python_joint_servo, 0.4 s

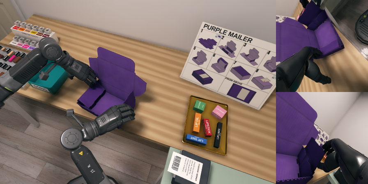R joints 12 4 -53 109 -69 -98 69, 419 -104 119, 54 -40 -74, 59 -45 67, 37, tips 14 23 124, 21 77 125, 4 73 125, -12 74 122, -27 76 109. L joints 47 25 -36 84 58 -87 -58, 526 164 93, 20 25 -95, -7 97 24, 86, tips 15 4 124, 21 -100 125, 5 -95 122, -12 -98 122, -28 -98 105. Torso joints 335. Base. Camera 132 -252 754, 54 18 -83, 34 -94 2
right.servo_j([0.207, 0.074, -0.932, 1.911, -1.208, -1.712, 1.200])
right.gripper.move(0.037)
right.move_thumb(0.014, 0.023, 0.124)
right.move_index(0.021, 0.077, 0.125)
right.move_middle(0.004, 0.073, 0.125)
right.move_ring(-0.012, 0.074, 0.122)
right.move_little(-0.027, 0.076, 0.109)
left.servo_j([0.819, 0.444, -0.637, 1.461, 1.013, -1.524, -1.015])
left.gripper.move(0.086)
left.move_thumb(0.015, 0.004, 0.124)
left.move_index(0.021, -0.100, 0.125)
left.move_middle(0.005, -0.095, 0.122)
left.move_ring(-0.012, -0.098, 0.122)
left.move_little(-0.028, -0.098, 0.105)
torso.move(0.335)
base.move(0.000, 0.000, 0.000)

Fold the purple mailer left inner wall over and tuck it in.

right.servo_j([0.195, 0.118, -0.918, 1.967, -1.178, -1.689, 1.179])
right.gripper.move(0.043)
right.move_thumb(0.016, 0.017, 0.125)
right.move_index(0.021, 0.076, 0.125)
right.move_middle(0.004, 0.075, 0.125)
right.move_ring(-0.012, 0.076, 0.122)
right.move_little(-0.027, 0.078, 0.109)
left.servo_j([0.818, 0.435, -0.670, 1.433, 0.978, -1.530, -1.017])
left.gripper.move(0.090)
left.move_thumb(0.015, 0.003, 0.125)
left.move_index(0.019, -0.082, 0.127)
left.move_middle(0.008, -0.122, 0.120)
